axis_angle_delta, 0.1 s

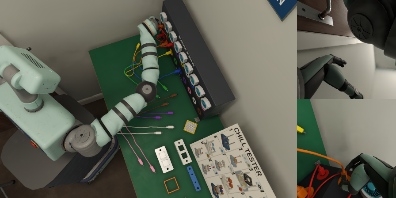R 781 -76 933, 56 -33 -76, 52 85 1, 4, tips 13 25 92, 16 45 94, 6 38 52. L 237 230 1001, 48 -50 72, -5 -83 -55, 81, tips 13 10 103, 18 -89 104, 3 -90 105. Base. Camera 187 -480 1875, 24 20 -95, 63 -78 0

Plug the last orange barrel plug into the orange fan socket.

right position: 0.7 -0.6 -0.1; rotation: -0.01 -0.25 -0.97 0.1; gripper: 0.0; thumb: 0.3 1.8 -1.0; index: 0.4 -1.8 -1.4; middle: 0.0 0.0 0.1
left position: 0.0 0.0 0.0; rotation: 0.75 0.66 -0.04 0.1; thumb: 0.0 0.0 0.0; index: 0.0 0.0 0.0; middle: 0.0 0.0 0.0
base: 0.0 0.0 0.0
